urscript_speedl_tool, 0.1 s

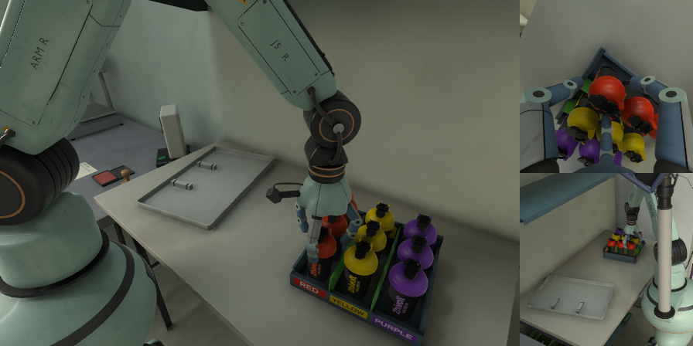R 98 401 407, 0 100 0, 46 0 89, 76, tips 0 -46 146, 40 23 146, -40 23 146. Base. Camera 516, -3 51 86, 100 5 0

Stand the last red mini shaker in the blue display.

speedl(in_tool([-0.014, 0.009, -0.245, 0.00, 0.00, 0.00]), a=5)
rq_move(117)
set_thumb([0.000, 0.000, 0.000])
set_index([0.000, 0.000, 0.000])
set_middle([0.000, 0.000, 0.000])
set_base([0.000, 0.000, 0.00])
